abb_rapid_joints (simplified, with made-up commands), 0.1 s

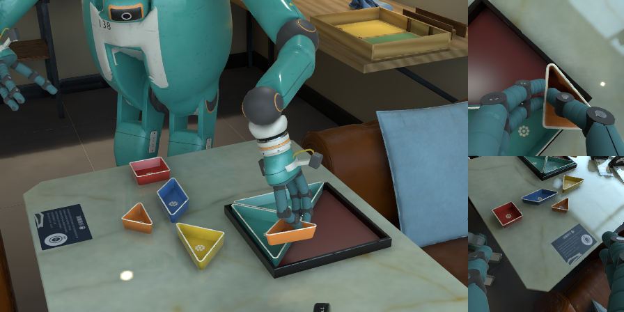R joints 42 37 -23 103 85 -81 35, 438 -52 939, 0 73 -68, 97 16 17, 126, tips 0 -75 146, 12 74 147, -12 74 147. L joints 39 55 -22 61 -139 83 -4, 491 585 781, 5 32 -95, 100 -8 2, 0, tips 0 7 144, 12 -7 146, -12 -7 146. Torso joints 486. Base. Camera 1499 909 1441, -82 -37 -44, -40 92 -3
T_ROB_R: MoveAbsJ [42.2,36.8,-23.4,103.5,85.0,-80.6,34.7], v10, fine, tool0;
T_ROB_R: g_MoveTo 126.1;
T_ROB_R: Set_thumb [0.0,-74.9,145.6];
T_ROB_R: Set_index [11.5,73.6,146.7];
T_ROB_R: Set_middle [-11.5,73.6,146.7];
T_ROB_L: MoveAbsJ [38.6,54.7,-22.0,60.5,-139.0,83.0,-4.2], v10, fine, tool0;
T_ROB_L: g_MoveTo 0.0;
T_ROB_L: Set_thumb [0.0,6.9,143.8];
T_ROB_L: Set_index [11.5,-6.6,145.6];
T_ROB_L: Set_middle [-11.5,-6.6,145.6];
Set_torso [486.3];
Set_base [0.0,0.0,0.0];

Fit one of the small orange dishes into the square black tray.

T_ROB_L: MoveAbsJ [38.9,54.5,-21.7,57.7,-139.3,82.6,-2.4], v150, fine, tool0;
T_ROB_L: Set_thumb [0.0,-19.1,126.8];
T_ROB_L: Set_index [11.5,15.0,133.1];
T_ROB_L: Set_middle [-11.5,16.4,132.6];
Set_base [-0.1,-0.1,0.0];
